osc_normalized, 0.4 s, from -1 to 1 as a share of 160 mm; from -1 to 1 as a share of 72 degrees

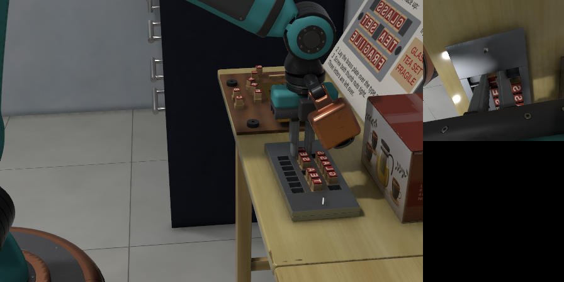R 690 56 37, 0 0 -100, 98 18 0, 14. Camera 613 -1014 606, -7 88 -46, 100 7 -2

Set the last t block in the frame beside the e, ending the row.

[0.001, -0.002, -0.002, 0.000, 0.000, -0.001, 0.47]
